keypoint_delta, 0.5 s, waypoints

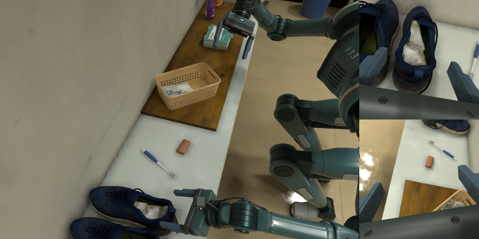R 185 542 845, -28 62 -73, -92 -38 3, 110. L -18 726 333, -82 47 32, 36 0 93, 90. Camera 842, 0 73 68, 100 0 0

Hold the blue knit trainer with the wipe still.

R500500500 L464563511
